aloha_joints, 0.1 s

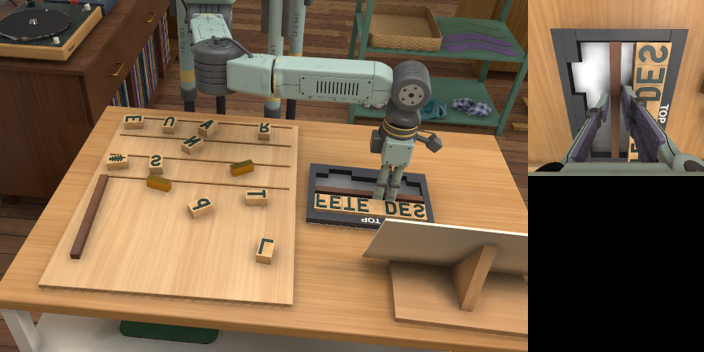R joints -21 99 -89 78 -81 94 -3, 522 518 35, 0 0 -100, 98 22 0, 21. Torso joints 617. Base. Camera 1369 521 728, -73 -23 -64, -33 94 3
[-0.363, 1.733, -1.546, 1.361, -1.415, 1.633, -0.060, 0.18, 0.617, 0.000, 0.000, 0.000]

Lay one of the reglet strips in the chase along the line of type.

[-0.323, 1.748, -1.528, 1.440, -1.397, 1.640, -0.019, 0.10, 0.617, 0.000, 0.000, 0.000]
